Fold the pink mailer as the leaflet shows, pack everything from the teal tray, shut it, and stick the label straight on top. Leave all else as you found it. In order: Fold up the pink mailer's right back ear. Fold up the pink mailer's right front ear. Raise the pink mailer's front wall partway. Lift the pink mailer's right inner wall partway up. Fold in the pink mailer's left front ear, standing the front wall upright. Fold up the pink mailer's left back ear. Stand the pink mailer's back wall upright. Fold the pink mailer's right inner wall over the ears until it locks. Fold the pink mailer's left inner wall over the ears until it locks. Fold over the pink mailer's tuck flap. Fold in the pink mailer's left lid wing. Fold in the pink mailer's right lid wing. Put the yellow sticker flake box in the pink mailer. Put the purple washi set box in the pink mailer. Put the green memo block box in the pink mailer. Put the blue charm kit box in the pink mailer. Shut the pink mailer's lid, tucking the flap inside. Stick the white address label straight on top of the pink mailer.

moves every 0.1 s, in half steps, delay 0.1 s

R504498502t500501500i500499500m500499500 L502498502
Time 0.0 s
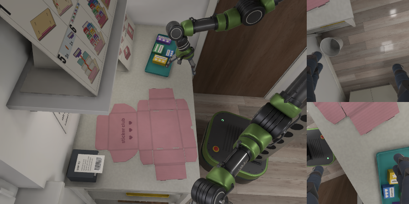C556 R551722455500600500406500534126t500425646i512574647m488574647e617644476 L568719277500600500594500466126t500575645i512426647m488426647e613661345

R492500501502510504500t500509500i500491500m500491500 L479500514495498506500
R474504500503524510500t500512500i500488500m500488500 L441506532491494515500
R460504500504538517500t500511500i500489500m500489500 L404510553488490525500
R452504501502544518500t500510499i500490499m500490499 L387512567485488531500
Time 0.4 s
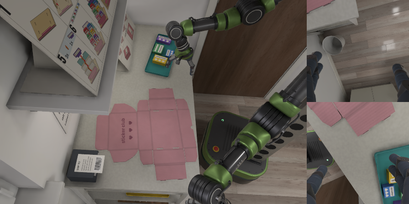C556 R549723455497600501409497541112t500435646i512564647m488564647e616643476 L562720280496600497594503467126t500575645i512426647m488426647e612662346

R447500503502548518500t500511500i500489500m500489500 L384510577487486533500
R447498505500548516500t500511500i500489500m500489500 L387508584489486533500
R449494507498550516500t500512500i500488500m500488500 L389506588491484533500
R451490509496550516500t500511500i500489500m500489500 L393504592493482533500
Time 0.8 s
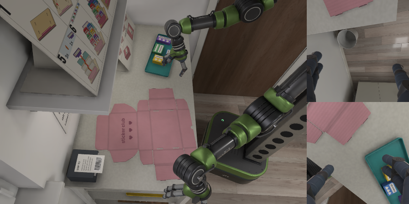C556 R539723455489599505423489563087t500447646i512552647m488552647e615640476 L543722292479597489595517474126t500575645i512426647m488426647e609663352

R453488512497550514500t500511500i500489500m500489500 L398502597495482532500
R454486514495550514500t500511500i500488500m500488500 L404500603499480532500
R456482520493550511500t500512500i500488500m500488500 L409500608501480530500
R456480524491550511500t500512500i500488500m500488500 L415500614503478530500
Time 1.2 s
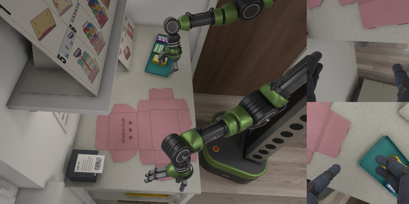C556 R531722457483598507445485582061t500460646i512538647m488538647e613639478 L525723307464592483593533483126t500575645i512426647m488426647e606664359

R457478530487550509500t500505499i500496499m500496499 L422498619505478531500
R459476534485550509500t500516496i500488497m500488497 L428498624507476529500
R464474545483548508500t500505499i500496499m500496499 L436498626509476527500
R467472553481548506500t500514496i500489498m500489498 L441498631512474525500
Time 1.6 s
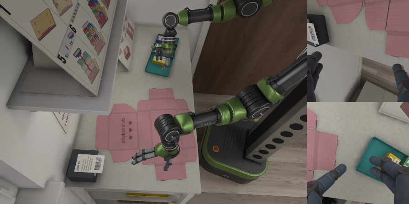C556 R523719461480598505471489595036t500474644i512527645m488527645e612638481 L512723326452586479588548496126t500575645i512426647m488426647e605665366

R476472566479546506500t500495502i500502502m500502502 L451498634514474523500
R484472581478546504500 L459498637516472522500
R500474600476544502500 L466498639516472518500
R517480616472542497500 L474500642519472516500
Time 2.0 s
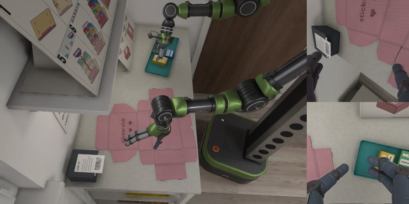C556 R518715472479598500496500600036t500473645i512526647m488526647e615642488 L503723347445580477580558513126t500575645i512426647m488426647e605667374

R538486626472536495500t500499500i500501500m500501500 L484500645521472514500
R556494630473530493500 L492502644523472512500
R574502626477524492500 L500502645523470508500
R587510619477520490500 L508504643524470506500
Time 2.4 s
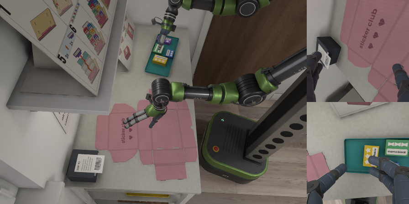C556 R524713492480597489517515597039t500471645i512528647m488528647e622650499 L500723370443579477572562532126t500575645i512426647m488426647e606668381

R596514612479516488500 L518506642524470502500
R604518604479514488500 L527506641526472500500
R609520595481512488500 L533506640526472497500
R616524588481510486500 L539508638527472495500
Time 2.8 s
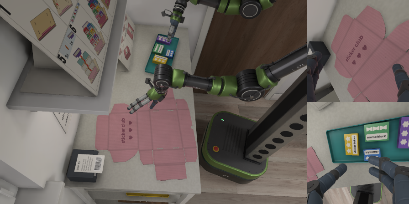C556 R539715509485596478527525593040t500471645i512528647m488528647e632658508 L502724393446581478564557551126t500575645i512426647m488426647e607669388

R596520568485508489500 L547508635525474492500
R562512540 L553508634523474490500
L560508630523474486500
R510500503498500498500 L564508627524476484500
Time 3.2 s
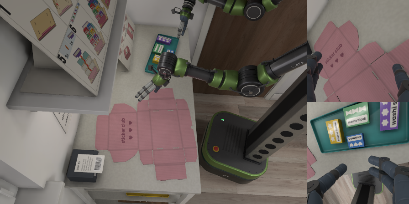C556 R553718520489595471532531590040t500471645i512528647m488528647e642663513 L509726415452586481557547567126t500575645i512426647m488426647e610670394

L571508621524476482500
L575506620522476480500
L581504616520478478500
L586502613520478478500
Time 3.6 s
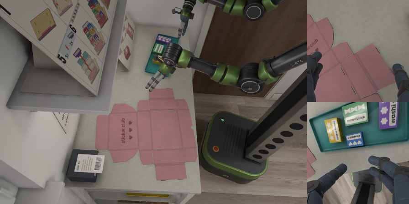C556 R553718520490595471533531589040t500471645i512528647m488528647e642663513 L520728436464592486551532580126t500575645i512426647m488426647e613671399

L590502609518480476500
L594502606519480474500
L597500602517480471500
L601498598515480471500
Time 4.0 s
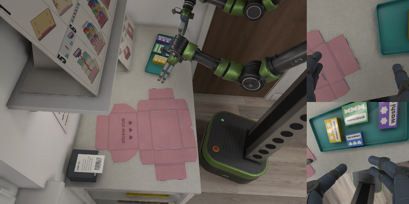C556 R553718520490595471532531589040t500471645i512528647m488528647e642663513 L535728454478597492544517588126t500575645i512426647m488426647e617671403

L603496596513482469500
L608494593513482469500
L587494573511486473500
L556496544
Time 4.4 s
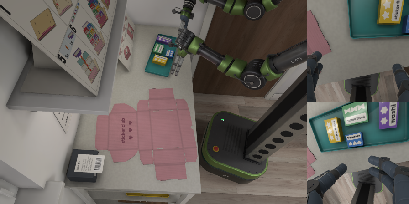C556 R553718520490595471532531589040t500471645i512528647m488528647e642663513 L552728470495600498536504593126t500575645i512426647m488426647e620672406

hold
R500498498
hold
hold
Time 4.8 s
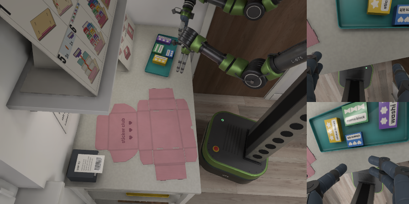C556 R553718520490595471532531589040t500471645i512528647m488528647e642663513 L557728474500600500534500594126t500575645i512426647m488426647e622672407

hold
L502498498
R504496498 L502496496
hold
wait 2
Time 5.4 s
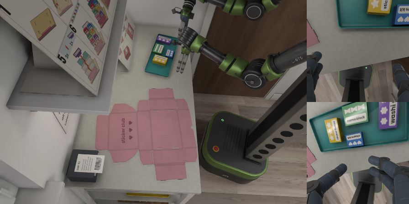C556 R553718520490595471532531589040t500471645i512528647m488528647e642663513 L557727473500600500534500594126t500575645i512426647m488426647e622672407

L502498498
B501503504
B505510516
B509520532
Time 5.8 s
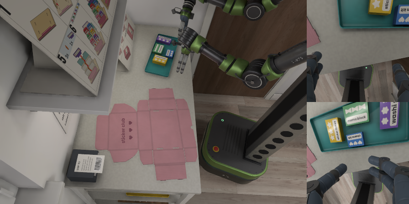C556 R553718519490595471532531590040t500471645i512528647m488528647e642663512 L556727472500600500533500594126t500575645i512426647m488426647e622672406

B513530547
B516538559
B519543568
B519546572
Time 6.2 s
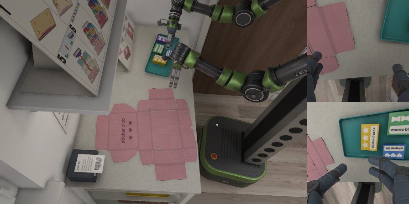C556 R531718487494595469518531593040t500471645i512528647m488528647e623663497 L542727441500600500519500598126t500575645i512426647m488426647e617672389

B519546572
B517543568
B515538561
B512530549
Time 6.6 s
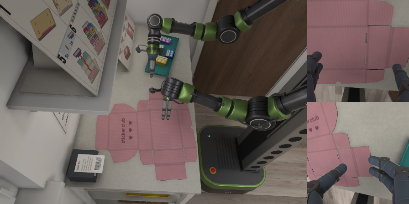C556 R510718437501595469499531595040t500471645i512528647m488528647e598664466 L529727395500600500499500600126t500575645i512426647m488426647e614673359

B510521535
B505511518
hold
L503498508
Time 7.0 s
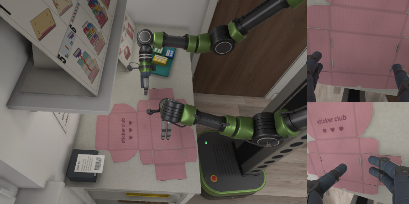C556 R504718414503595470491530595040t500471645i512528647m488528647e588664448 L527727374500600501490499599126t500575645i512426647m488426647e615673343

hold
hold
hold
hold
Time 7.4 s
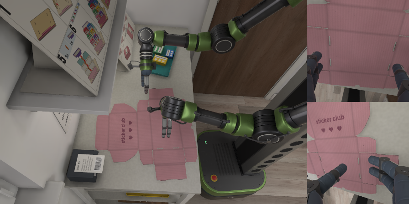C556 R505718417503595469491531595040t500471645i512528647m488528647e588663448 L528727376500600500490500600126t500575645i512426647m488426647e615673343

R502498496
hold
hold
hold
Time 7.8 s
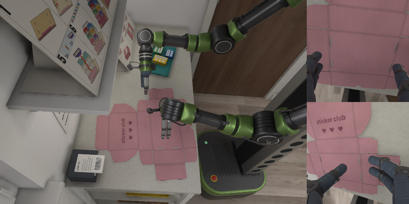C556 R504718416503595469491531595040t500471645i512528647m488528647e588663448 L527727375500600500490500600126t500575645i512426647m488426647e615672343

hold
hold
hold
R502504498 L502504498
